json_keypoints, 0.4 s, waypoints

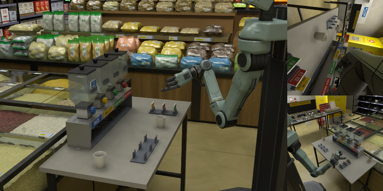R 349 -448 889, 66 -58 -48, 67 74 4, 47, tips 20 11 149, 20 101 150, 8 53 90, -13 48 80. Base. Camera 1031 1436 1512, -26 -91 -32, -96 28 -1
{"arm": {"points": [269.5, -378.9, 946.3, 326.3, -473.0, 887.7, 371.6, -423.6, 890.6], "thumb": [19.5, 10.8, 148.8], "index": [19.9, 101.3, 149.9], "middle": [7.6, 52.5, 89.8], "ring": [-13.3, 48.5, 80.2]}, "base": [0.0, 0.0, 0.000]}

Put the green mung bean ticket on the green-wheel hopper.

{"arm": {"points": [200.6, -369.9, 850.1, 275.8, -460.3, 809.0, 313.0, -404.6, 809.2], "thumb": [19.5, 10.5, 148.8], "index": [19.9, 101.5, 149.9], "middle": [7.6, 51.8, 89.3], "ring": [-13.3, 48.1, 79.9]}}
